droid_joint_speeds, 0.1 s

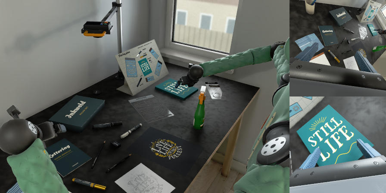R joints 87 83 -104 116 -140 70 90, 695 -625 58, 48 -43 -77, -67 -74 0, 108. L joints 41 56 -7 101 -82 87 -9, 773 466 345, 41 -67 -62, -68 -68 28, 110. Torso joints 691. Base. Camera 174 901 882, 41 -76 -50, -88 -48 1

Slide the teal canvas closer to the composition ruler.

[-0.07, -0.02, -0.02, -0.03, -0.07, -0.06, 0.06, 0.02, 0.00, 0.00, 0.01, 0.01, 0.00, 0.00, 0.00, 0.00, 0.000, 0.000, 0.000, 0.00]
